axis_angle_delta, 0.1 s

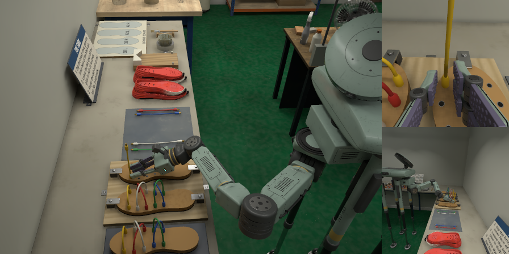R 829 -90 69, 90 -2 -44, -1 -100 2, 21. Base. Camera 737 752 1027, -9 -74 -66, -99 10 3

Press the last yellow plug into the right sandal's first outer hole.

position: -2.3 0.0 1.3; rotation: -0.23 0.94 0.26 6.8
base: 0.0 0.0 0.0
